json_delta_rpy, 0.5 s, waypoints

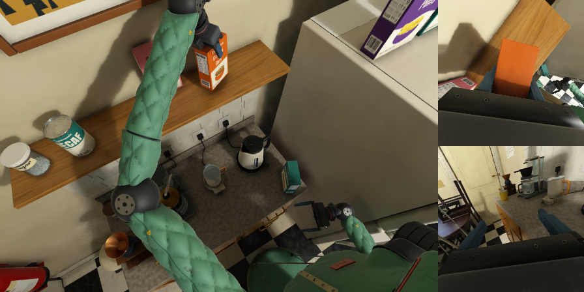R 326 -144 169, 41 91 -7, 91 -41 0, 110. L 897 -33 803, 17 -35 -92, -90 -43 0, 53. Camera 332 232 1292, 43 -19 -88, -50 -86 -6

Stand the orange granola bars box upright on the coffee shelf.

{"right": {"position": {"x": -0.4, "y": 0.4, "z": 0.1}, "rotation": {"roll": -0.1, "pitch": 0.0, "yaw": 0.0}}, "left": {"position": {"x": -2.3, "y": 0.7, "z": -14.4}, "rotation": {"roll": 0.0, "pitch": 0.2, "yaw": 0.4}, "grip": 0.39}}
